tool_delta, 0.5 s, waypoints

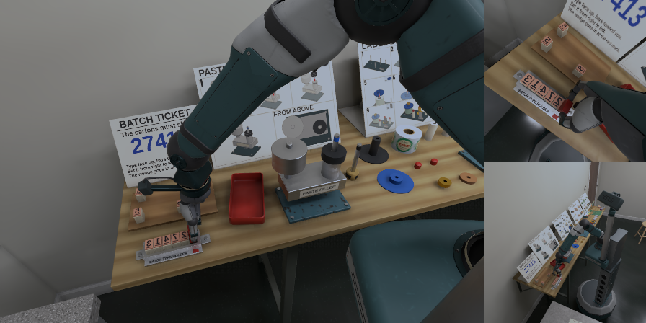R -148 531 355, 1 83 -56, -18 56 81, 0, tips 16 49 119, 24 82 98, 5 40 64. Camera 576, -5 66 75, 100 7 0

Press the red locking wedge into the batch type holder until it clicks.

R500505507t518504497i500497500m500500500
